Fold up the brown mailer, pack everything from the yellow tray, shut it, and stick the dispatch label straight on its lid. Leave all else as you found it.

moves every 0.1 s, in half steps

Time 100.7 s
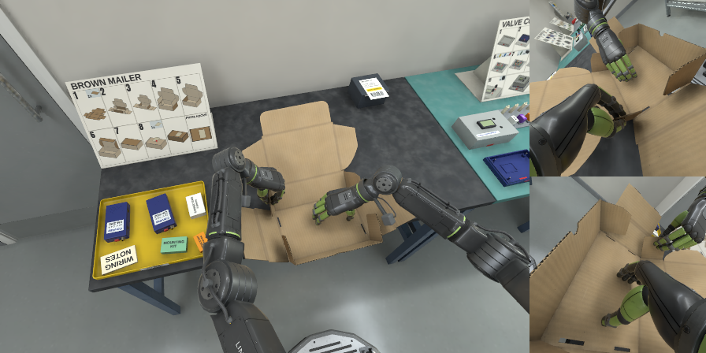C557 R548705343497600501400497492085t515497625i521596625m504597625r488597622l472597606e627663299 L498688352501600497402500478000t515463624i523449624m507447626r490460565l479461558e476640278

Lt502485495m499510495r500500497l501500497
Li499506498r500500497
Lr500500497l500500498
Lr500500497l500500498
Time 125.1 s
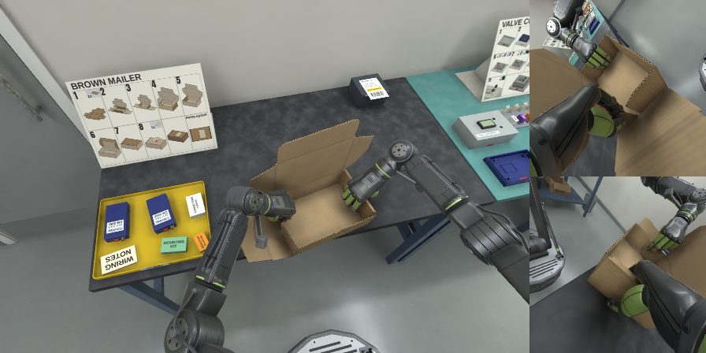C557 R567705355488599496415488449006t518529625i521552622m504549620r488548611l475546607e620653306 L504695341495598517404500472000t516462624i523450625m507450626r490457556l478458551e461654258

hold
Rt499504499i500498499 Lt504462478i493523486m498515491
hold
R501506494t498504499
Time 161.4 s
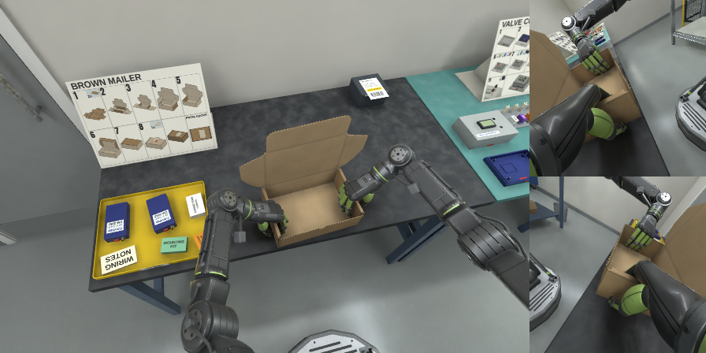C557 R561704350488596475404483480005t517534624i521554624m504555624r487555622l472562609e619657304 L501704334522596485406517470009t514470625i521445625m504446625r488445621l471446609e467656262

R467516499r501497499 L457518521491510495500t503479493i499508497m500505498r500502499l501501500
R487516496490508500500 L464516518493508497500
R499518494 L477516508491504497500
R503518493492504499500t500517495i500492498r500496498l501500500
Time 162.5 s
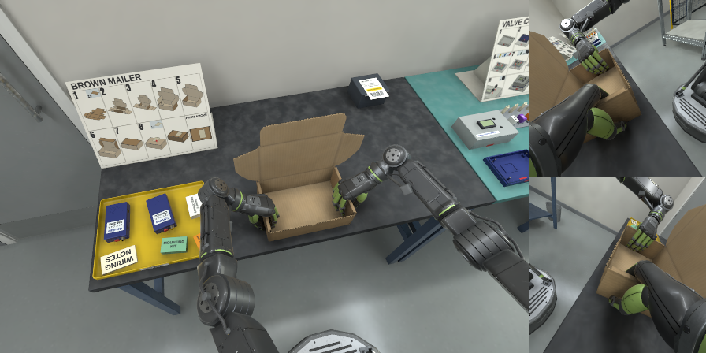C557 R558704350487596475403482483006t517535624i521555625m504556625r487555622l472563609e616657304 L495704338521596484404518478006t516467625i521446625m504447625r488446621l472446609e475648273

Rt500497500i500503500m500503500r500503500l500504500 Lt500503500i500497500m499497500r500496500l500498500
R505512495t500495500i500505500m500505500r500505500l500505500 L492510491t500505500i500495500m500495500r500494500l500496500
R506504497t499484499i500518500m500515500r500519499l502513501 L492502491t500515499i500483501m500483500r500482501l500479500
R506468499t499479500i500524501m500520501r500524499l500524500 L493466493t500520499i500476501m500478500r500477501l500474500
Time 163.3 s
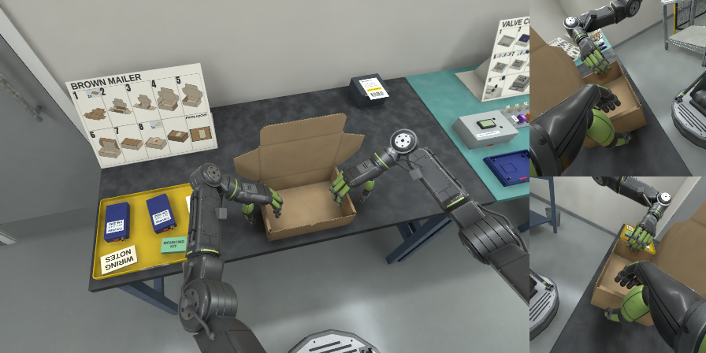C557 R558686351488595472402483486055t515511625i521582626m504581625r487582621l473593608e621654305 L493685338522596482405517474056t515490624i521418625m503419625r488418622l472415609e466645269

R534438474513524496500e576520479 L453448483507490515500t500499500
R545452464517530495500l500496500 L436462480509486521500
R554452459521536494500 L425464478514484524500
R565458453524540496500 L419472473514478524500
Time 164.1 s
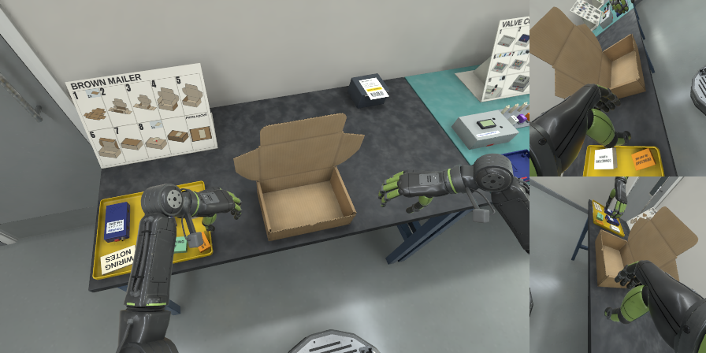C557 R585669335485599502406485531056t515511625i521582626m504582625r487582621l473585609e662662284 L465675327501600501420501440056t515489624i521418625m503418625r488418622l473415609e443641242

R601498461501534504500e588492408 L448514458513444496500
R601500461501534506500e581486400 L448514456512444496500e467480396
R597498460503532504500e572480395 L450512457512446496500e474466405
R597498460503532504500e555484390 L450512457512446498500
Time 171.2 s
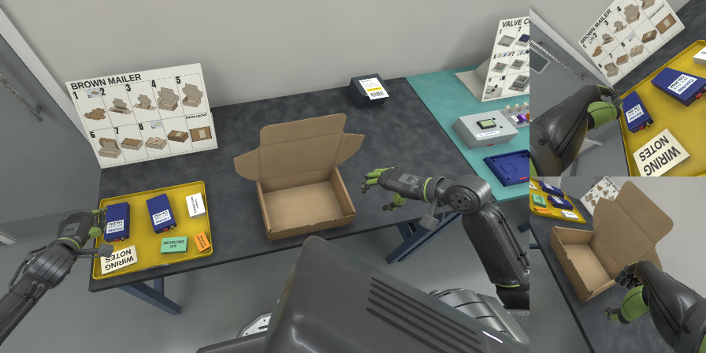C557 R568669342483598513430479568056t515511625i521582626m504582625r487582621l473585609e629661263 L379684325493597525522526406000t533420595i528393624m505461567r490464563l478463557e379615220

L498502500500506500500t500501499i500498498
L494508501500514500500t500502500i501497498r500500498l500500498
L490512504500522498500t500501500r500499499
L488512504500524498500
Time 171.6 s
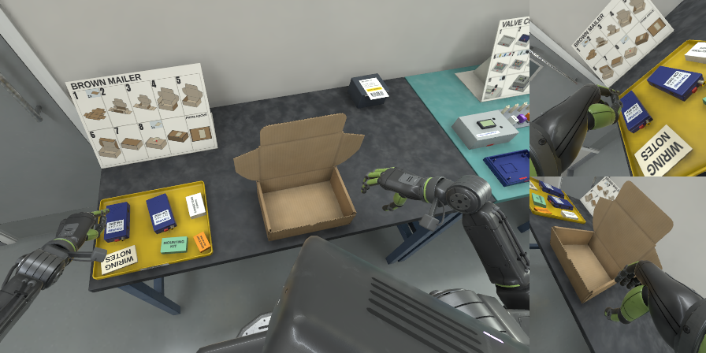C557 R568669342483598513430479568056t515511625i521582626m504582625r487582621l473585609e629661263 L377686326497597525511525404000t533422594i529394624m505460564r490463559l478463554e379616220

L487510504502524500500i500496498
L487510504502524500500
L487510506502524500500
L489510506502524500500
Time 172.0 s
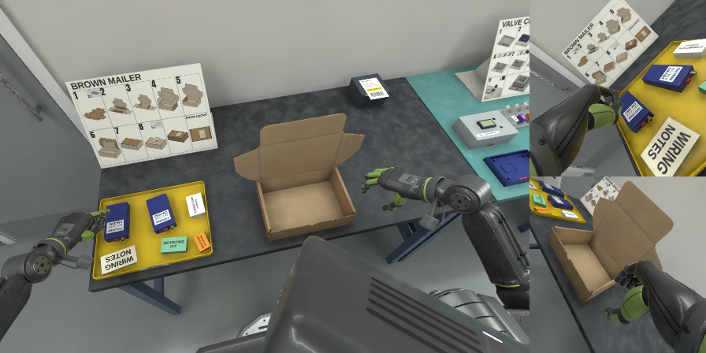C557 R568669342483598513430479568056t515511625i521582626m504582625r487582621l473585609e629661263 L374688327501596526495526404000t533422594i528394624m505460564r490462559l478463554e379620222

L489510506502524500500
L487512506500528500500
L481518509502538500500
L474524512502548498500
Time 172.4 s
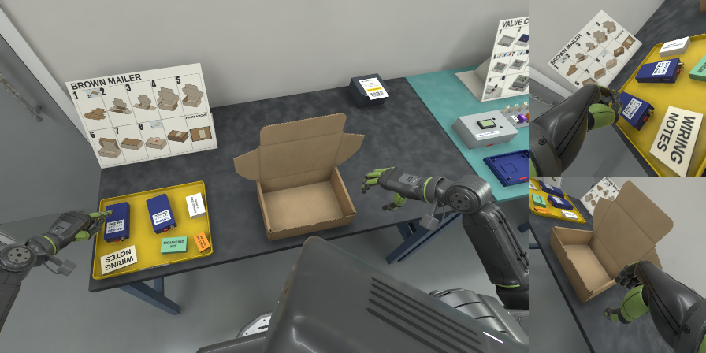C557 R568669342483598513430478568056t515511625i521582626m504582625r487582621l473585609e629661263 L371692329508596526472527408000t533422594i528394624m505460564r490462559l478463554e380630226

L470528513502554498500
L474528512502552498500
L483530509502538500500
L492530503500524500500
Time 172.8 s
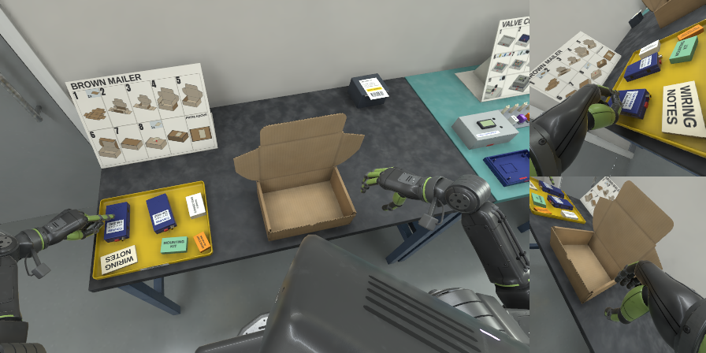C557 R568669342483598513430479568056t515511625i521582626m504582625r487582621l473585609e629661263 L366699332517595524444530422000t533422594i528394624m505460564r490462559l478463554e385645243

L498532498
L499526496
L499516496
hold
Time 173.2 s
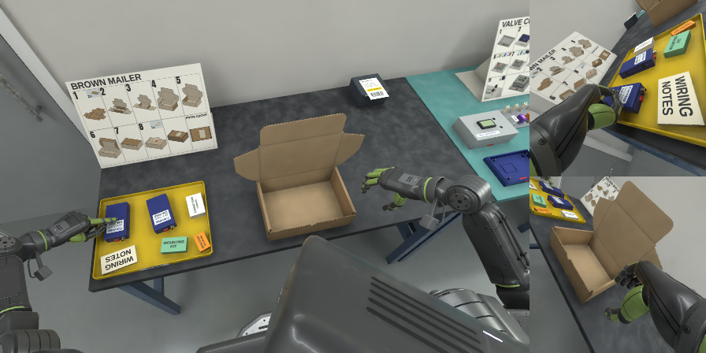C557 R568668342483598513430479568056t515511625i521582626m504582625r487582621l473585609e629661263 L366703332518595524442530424000t533422594i528392623m505460564r490462559l478463554e387647249

Li501497498
Li501497497
L504502497
L512502498i500498497
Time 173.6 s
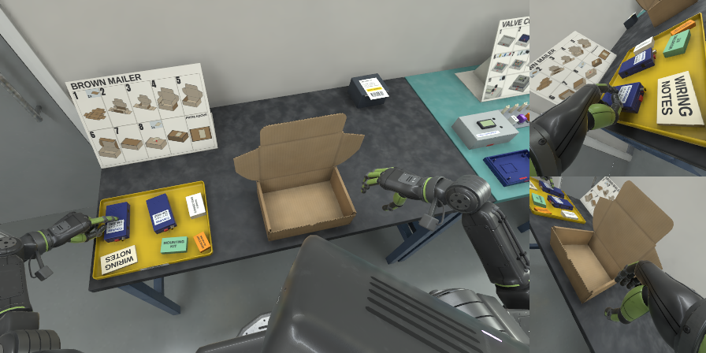C557 R568669342483598513430479568056t515511625i521582626m504582625r487582621l473585609e629661263 L366703332518596523442530424000t533422594i529389621m505460564r490462559l478463554e387647249

L518498497i500499497
L522496496i500501498
L521496494i500501500
L521496494i500499501
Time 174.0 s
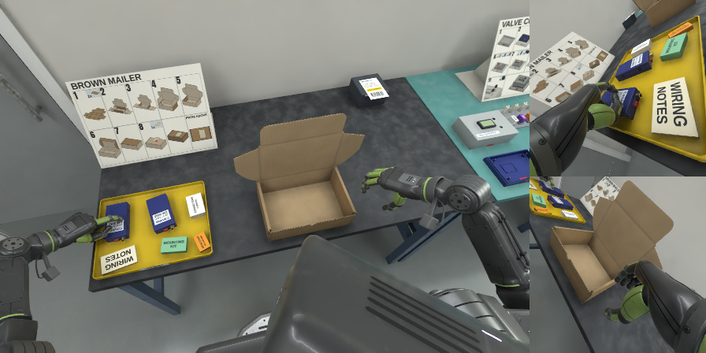C557 R568669342483598513430479568056t515511625i521582626m504582625r487582621l473585609e629661263 L370703331518596523442529424000t533422594i529389619m505460564r490462559l478463554e386648244

L520488499500504502500i500499502
L519464503499512504500i500501502
L520446511495524509500
L526452520490538514500
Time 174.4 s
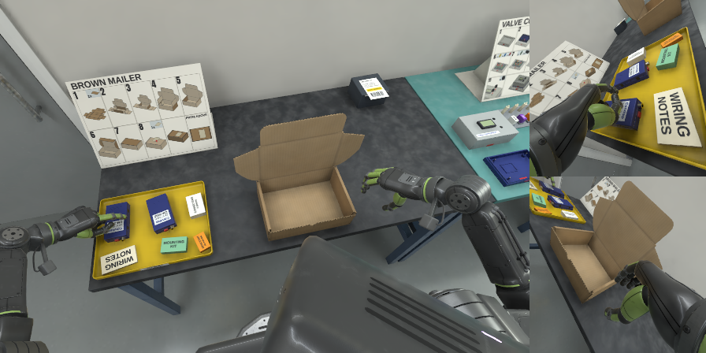C557 R568668342483598513430479568056t515511625i521582626m504582625r487582621l473585609e629661263 L374696332515597519432524431000t533422594i529390621m505460564r490462559l478463554e385645244

L533466527486548516500
L535474529487552518500
L535474527487552520500
L534474525487550520500
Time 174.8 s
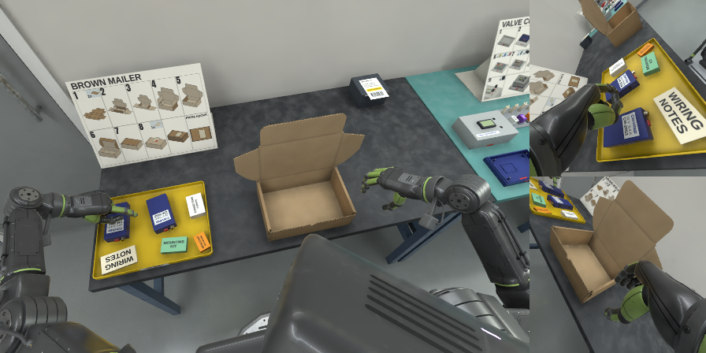C557 R568669342483598513430479568056t515511625i521582626m504582625r487582621l473585609e629661263 L381691338506600505409507460000t533422594i529390621m505460564r490462559l478463554e388642262

L532476521488544516500
L518484511493526509500
hold
hold
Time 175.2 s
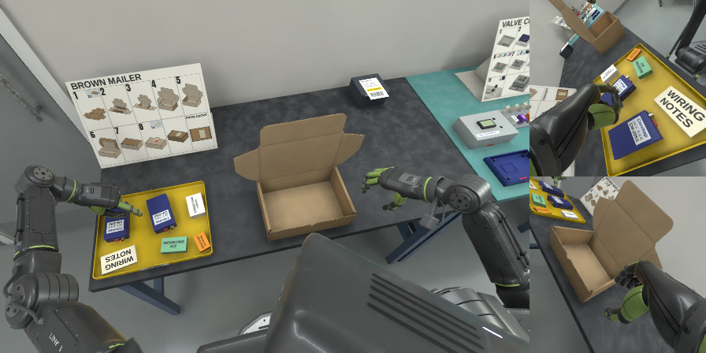C557 R569669342483598513430479568056t515511625i521582626m504582625r487582621l473585609e629661263 L384689340500600500403500475000t533422594i529390621m505460564r490462559l478463554e392638272

L502500498500500500500
L502498498
Lt500500501
Lt499509511i499501501m500501507
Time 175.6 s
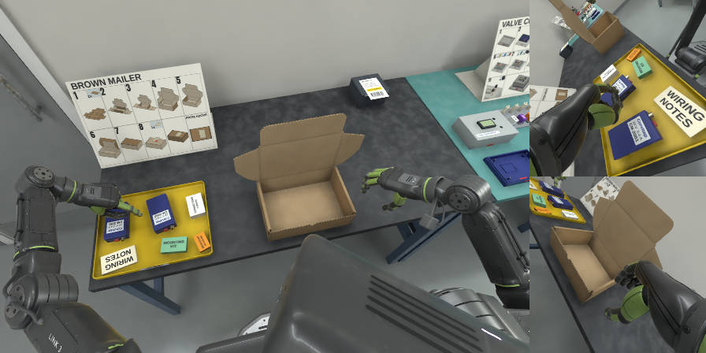C557 R568669342483598513430479568056t515511625i521582626m504582625r487582621l473585609e629661263 L384689340500600500403500475000t533423595i529390621m505460564r490462559l478463554e392638272

Lt495537528i497502502m500497529r500500502
Lt490565530i496504502m500473553l501500501
Lt486574516i496504502m500441550r500499504l501499504
Lt487554501m501444528
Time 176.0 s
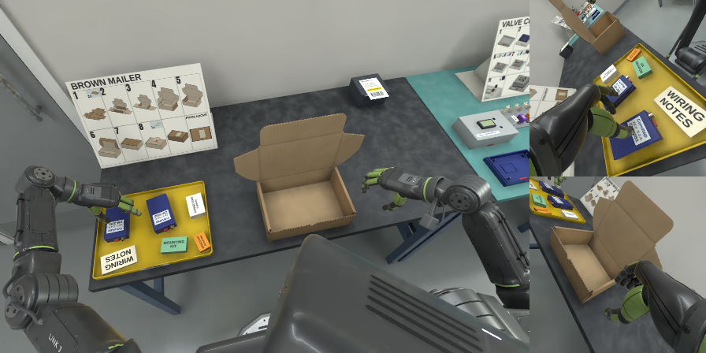C557 R568669342483598513430479568056t515511625i521582626m504582625r487582621l473585609e629661263 L384689340500600500403500475072t521494627i524394624m505420624r490462562l479462557e392638272

Lt491529496m501461507
Lm501483500r500500502
Lr500500502l500499501
Lr500499501
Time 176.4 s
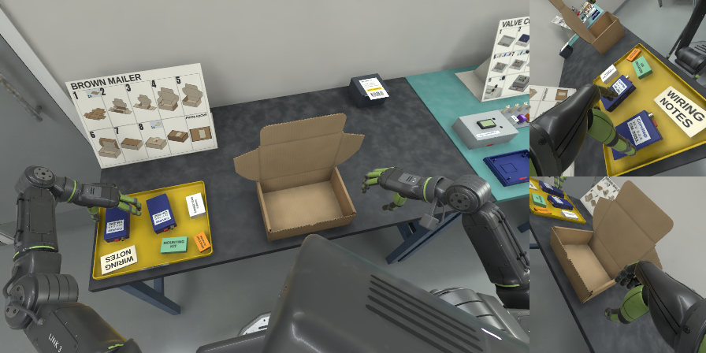C557 R568669342483598513430479568056t515511625i521582626m504582625r487582621l473585609e629661263 L384689340500600500403500475096t515512623i524394624m506394625r490461565l478461559e392638272

Lr500499501l500499501
Lr500499501
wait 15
L481520483500496500500t500491501i500508501m500506500
L464542467500494500500i500509501m500512500
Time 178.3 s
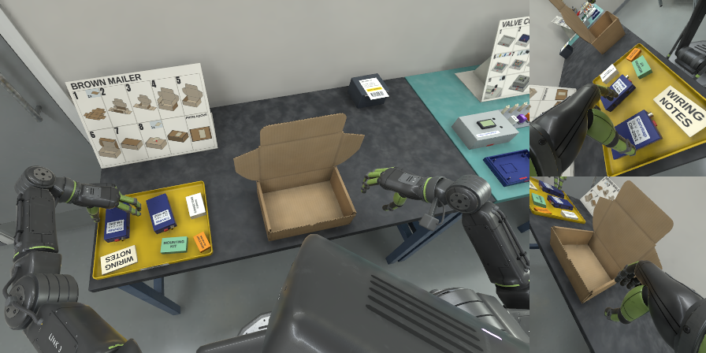C557 R569669342483598513430479568056t515511625i521582626m504582625r487582621l473585609e629661263 L383690339500600500403500474096t515510624i523397625m506395625r490460566l478461560e392639271

L471552472t500492501i500507501m500512500
L488548490t500494500i500506500m500505500
L500542498t500495501i500503500
L502530500t500484501i500508501m500506500r500499498l501500498
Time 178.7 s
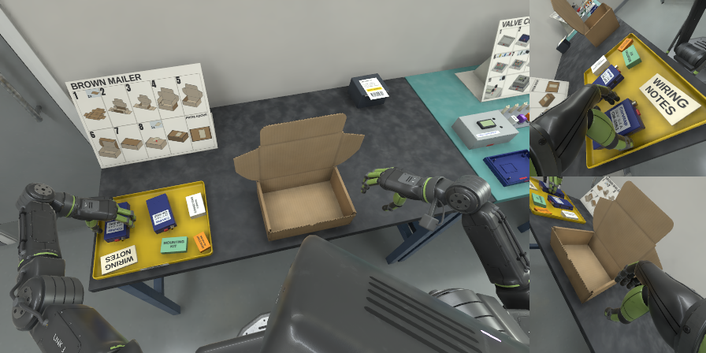C557 R568669342483598513430479568056t515511625i521582626m504582625r487582621l473585609e629661263 L379701336500600500404500473079t515500624i523407625m506406625r490460566l478461560e394642272

L502516498t500499500i500501500m500502500r500500501l501500500
Lt500503499r500500501
Lt500507499m500498500l500500501
hold
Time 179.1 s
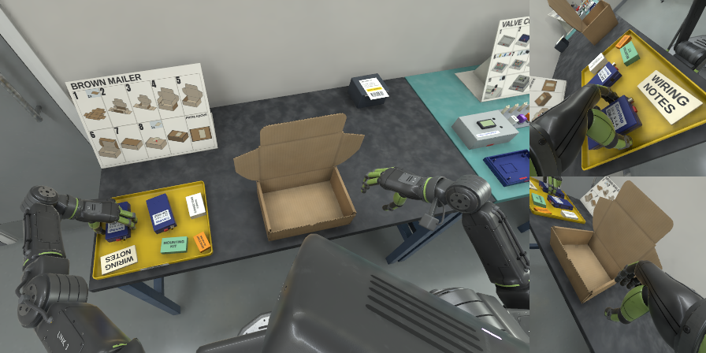C557 R568669342483598513430479568056t515511625i521582626m504582625r487582621l473585609e629661263 L379704336500600500404500473075t515498624i523408625m506408625r490460566l479461560e394643272

Lt500495500i500504500m500505500
Li500505500m500505500
Lt500495500i500505500m500505500
Lt500495500i500505500m500505500
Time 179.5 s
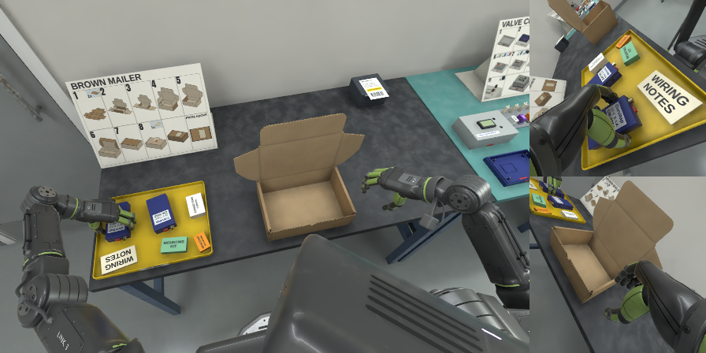C557 R568669342483598513430479568056t515511625i521582626m504582625r487582621l473585609e629661263 L379704336500600500404500473066t515493624i523413625m506413625r490460566l479461560e394643272

Li500505500m500505500
Lt500499500i501500500m500501500
Lt500492500i500503500m500503499r500500499l500500499
Lt501484499i499506500m500506499r500500497l500500497
Lt501478498i499510499m500510498
Li499510500r500500497l501500497
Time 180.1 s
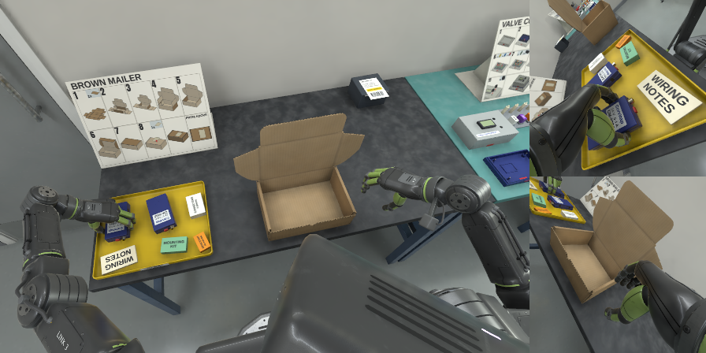C557 R568669342483598513430479568056t515511625i521582626m504582625r487582621l473585609e629661263 L379704336500600500404500473061t515491624i523415625m507414625r490460563l479461557e394643272

Lt501479497i499512499m500512498r500500497
Lr500500497l501499498
Lr500500497l500500498
L502488498
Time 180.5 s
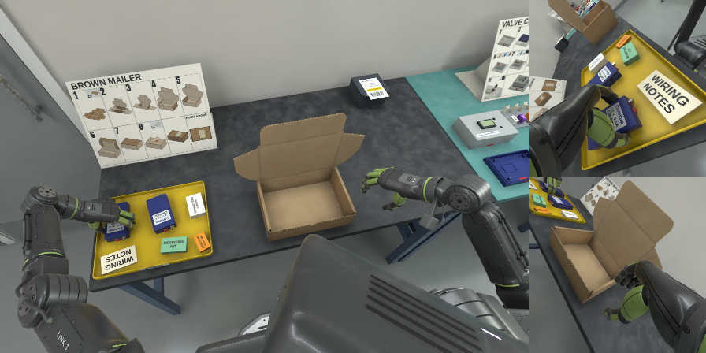C557 R568669342483598513430479568056t515511625i521582626m504582625r487582621l473585609e629661263 L379704336500600500404500473061t515491624i523416625m507415625r491460560l479460554e394643272

L504448499t502478498i500510500r500499497l500500498
L512408498e470472468
L544412497e468480453
L582444491i499511499m499511498r499499499l500499499e473498450
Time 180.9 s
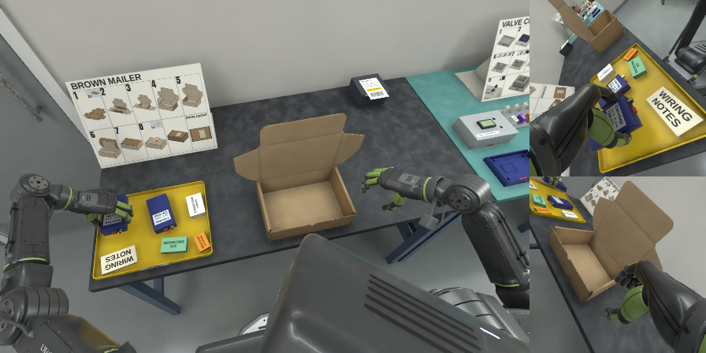C557 R568669342483598513430479568056t515511625i521582626m504582625r487582621l473585609e629661263 L385689336500600500404500473061t516491624i524415626m507415625r491459557l479460553e389639266

L610468490500502500500
L620478490
L626482489502502498500r500499499l500499499
L624482490502502498500
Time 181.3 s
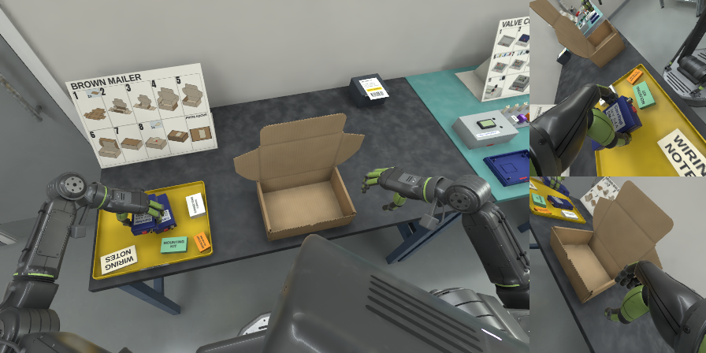C557 R568669342483598513430479568056t515511625i521582626m504582625r487582621l473585609e629661263 L411685334499600500403499474061t516491624i524415625m506415625r490458556l478459551e387641257

L624482490502502498500
L624484492502502498500
L624484492e511510520
L624484490500502500500e515508530
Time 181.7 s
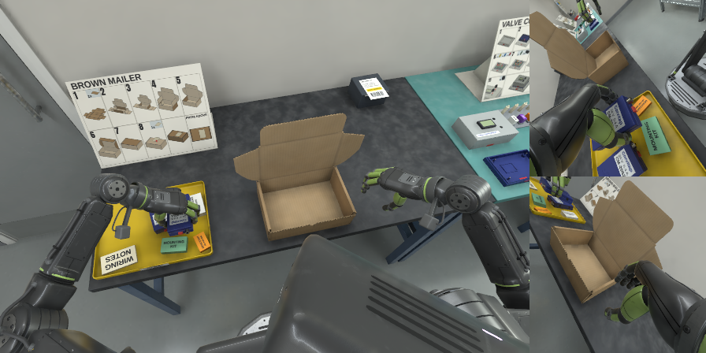C557 R569669342483598513430479568056t515511625i521582626m504582625r487582621l473585609e629661263 L437682332500600500403500475061t516491624i524415625m506415625r490458556l478458551e388644259

L624482490502504500500
L622482490
L621486498
L619488509
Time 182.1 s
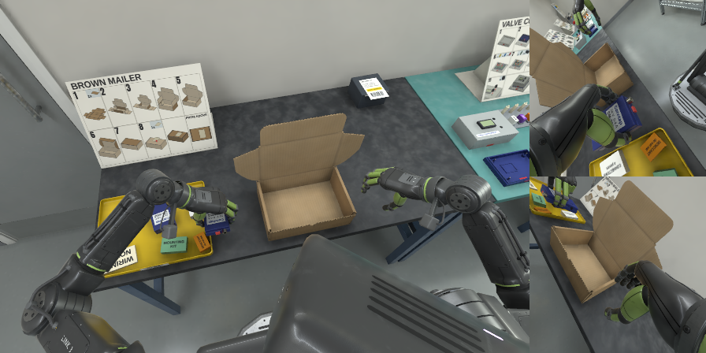C557 R569669342483598513430479568056t515511625i521582626m504582625r487582621l473585609e629661263 L463680331499600500403499477061t516491624i524415625m506415625r490458556l478458551e394648269

L621492519
L618494527
L617498533
L617498533
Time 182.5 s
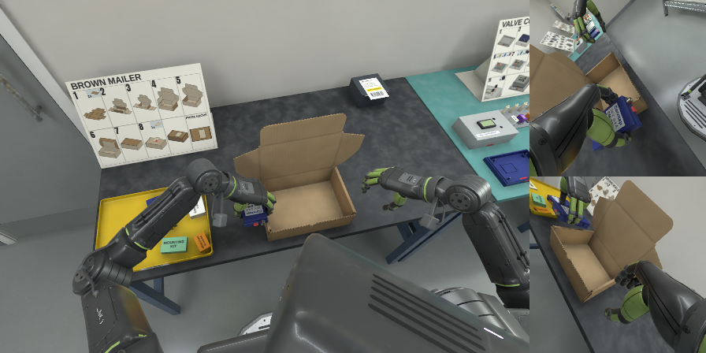C557 R569669342483598513430479568056t515511625i521582626m504582625r487582621l473585609e629661263 L489679338499600499403499477061t516491624i524415625m506415625r490458556l478458551e410651285

L617502531t500478498r500499500
L617504531
L617506531
L615506532
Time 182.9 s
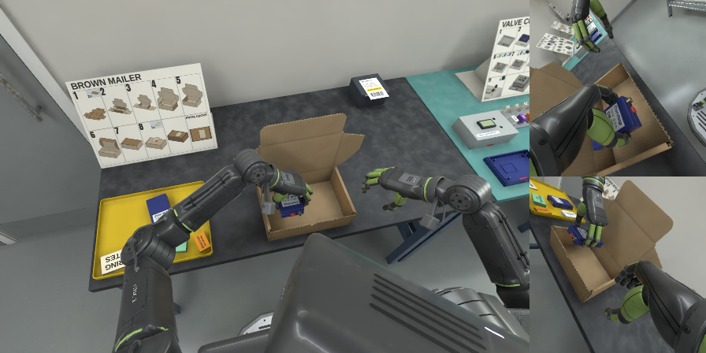C557 R569669342483598513430479568056t515511625i521582626m504582625r487582621l473585609e629661263 L515681345499600499403499477061t515491624i524416625m506415625r490457556l478458551e430652298

L615508532e604486540
L610510530502502498500e595472535
L585522523e571468527
L553540516e543474517
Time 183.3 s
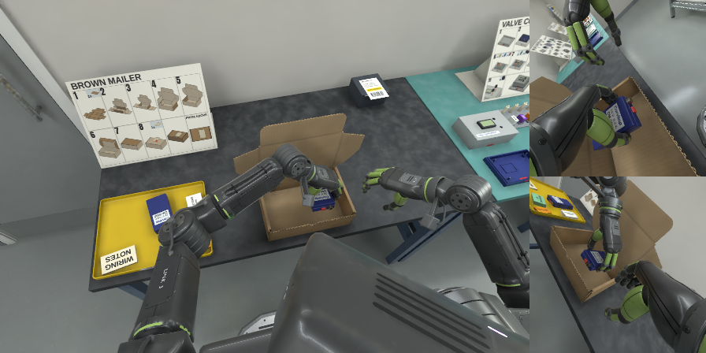C557 R569669342483598513430479568056t515511625i521582626m504582625r487582621l473585609e629661263 L536686351500600499402499478061t515491624i524416625m506415625r490457556l478458551e450647305

L522556509e519488507
L503564504e507496503
L492564501e502502500
L492558501e505512495
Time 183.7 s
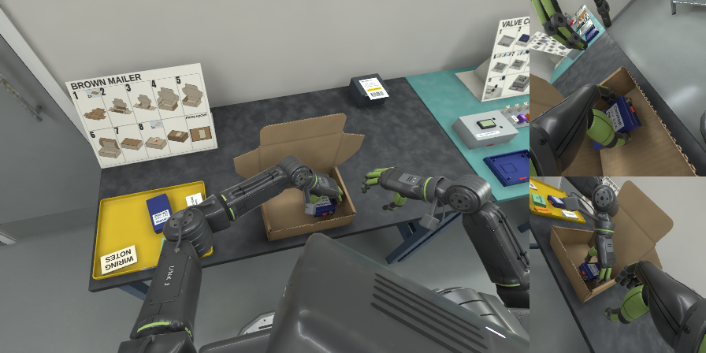C557 R569669342483598513430479568056t515511625i521582626m504582625r487582621l473585609e629661263 L538699353500600499402500478061t515491625i524416625m506415625r490457556l478458551e452645306

L496544499
L500530498
L500516498
Lm500509499
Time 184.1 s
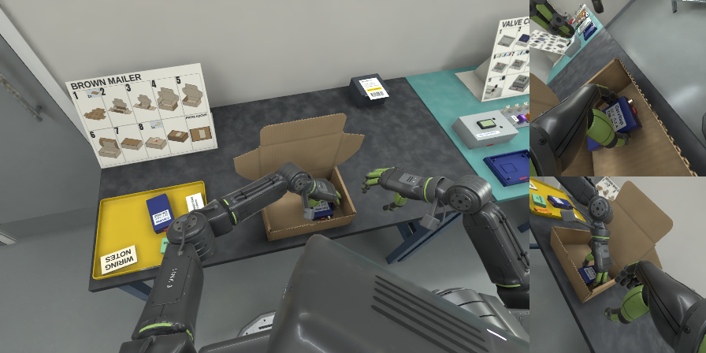C557 R569669342483598513430478568056t515511625i521582626m504582625r487582621l473585609e629661263 L538704353500600500403500478061t515492625i524416625m506416625r490457556l478458551e453648305

hold
hold
Lt501489500i500505500m500505500
L495504497t499500500i499500500m499500500
L495502497t500502500i500498500m500498500
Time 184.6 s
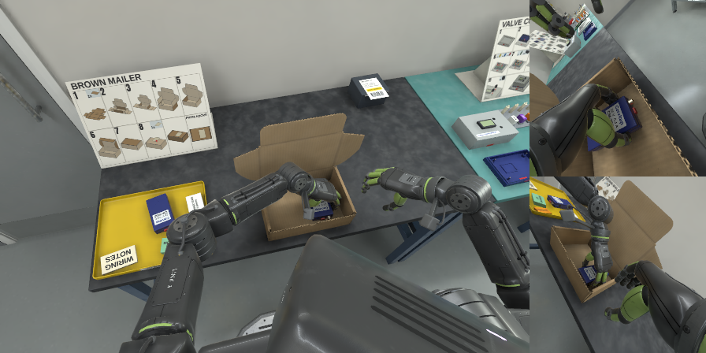C557 R569669342483598513430478568056t515511625i521582626m504582625r487582621l473585609e629661263 L538704353500600500402500478063t515493625i523415625m506415625r490457556l478458551e454648305

L495492497t500504500i500496500m500496500
L497444496t500508500i500491500m500491500r500501502l500501501e488466514
L495392495t500506500i500492500m500492500r500502504l500500503e476428526
L482382489m500495500r500501503l500501503e465422524
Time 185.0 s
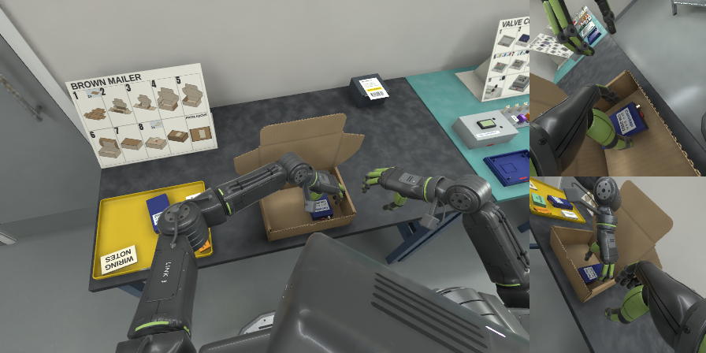C557 R569669342483598513430479568056t515511625i521582626m504582625r487582621l473585609e629661263 L537690352500600500402500478079t515500625i523406625m506406625r490459559l478459553e450641308

L461400482i500499500m500499500r500501506l501502506e451444510
L423438474
L389470466r500501505l500500503
L370488461r500500502l500500502
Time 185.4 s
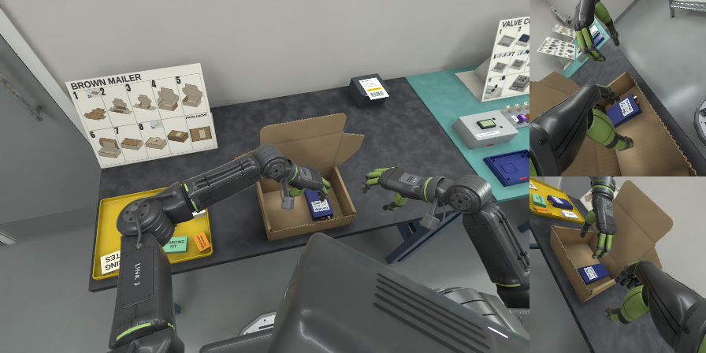C557 R569669342483598513430478568056t515511625i521582626m504582625r487582621l473585609e629661263 L519679347500600501402501478080t515501625i523406625m506406625r490460565l478460558e433633306

L367490457r500500502
L371492456
L372492458
L372498460
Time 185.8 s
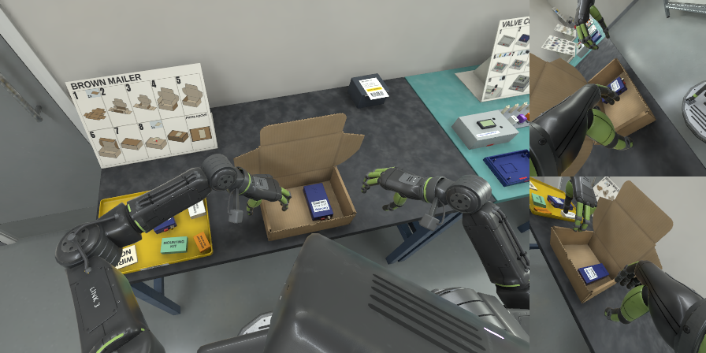C557 R569669342483598513430478568056t515511625i521582626m504582625r487582621l473585609e629661263 L492677338501600501403501478080t515501625i523406625m506406625r490460566l478461559e409634293

L370502463
L367506465
L368508471498498502500
L371512493498494502500
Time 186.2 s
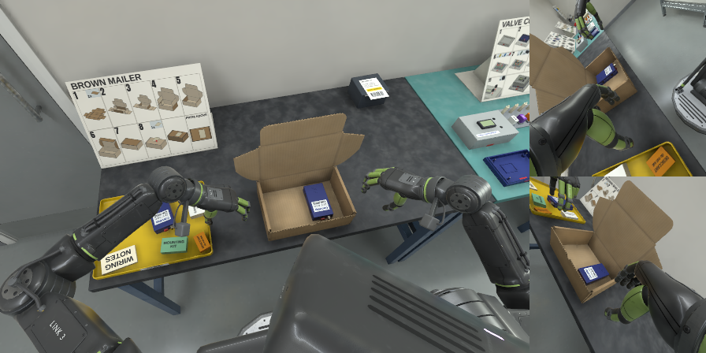C557 R569669342483598513430478568056t515511625i521582626m504582625r487582621l473585609e629661263 L464678332500600500403500477080t515501625i523406625m506406625r490460566l478461559e392634274

L373518517498492500500
L374522535498488500500e480494465
L375524541500486500500e486492476
L375522543500486502500
